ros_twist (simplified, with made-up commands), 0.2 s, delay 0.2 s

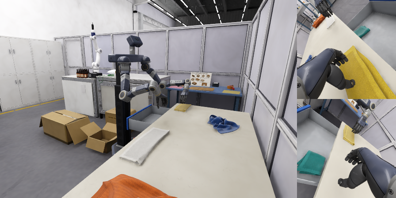R 492 -234 932, 5 8 -100, 15 98 9, 60, tips 15 9 124, 21 84 125, 4 85 125, -12 84 122, -28 87 109. L 561 206 871, 3 -2 -100, 4 100 -2, 61, tips 15 -9 124, 21 -84 125, 4 -84 125, -13 -85 122, -27 -87 109. Base. Camera 1049 -1475 1346, -47 85 -25, 88 48 1

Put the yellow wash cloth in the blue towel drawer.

right_twist: {linear: {x: -0.002, y: 0.000, z: 0.001}, angular: {x: 0.00, y: 0.00, z: 0.00}}
right_gripper: {position: 0.060}
right_thumb: {thumb_x: 0.000, thumb_y: 0.000, thumb_z: 0.000}
right_index: {index_x: 0.000, index_y: 0.000, index_z: 0.000}
right_middle: {middle_x: 0.000, middle_y: 0.000, middle_z: 0.000}
right_ring: {ring_x: 0.000, ring_y: 0.000, ring_z: 0.000}
right_little: {little_x: 0.000, little_y: 0.000, little_z: 0.000}
left_twist: {linear: {x: -0.002, y: 0.002, z: 0.002}, angular: {x: 0.00, y: 0.02, z: 0.00}}
left_gripper: {position: 0.060}
left_thumb: {thumb_x: 0.000, thumb_y: 0.000, thumb_z: 0.000}
left_index: {index_x: 0.000, index_y: 0.000, index_z: 0.000}
left_middle: {middle_x: 0.000, middle_y: 0.000, middle_z: 0.000}
left_ring: {ring_x: 0.000, ring_y: 0.000, ring_z: 0.000}
left_little: {little_x: 0.000, little_y: 0.000, little_z: 0.000}
cmd_vel: {linear: {x: 0.000, y: 0.000}, angular: {z: 0.00}}
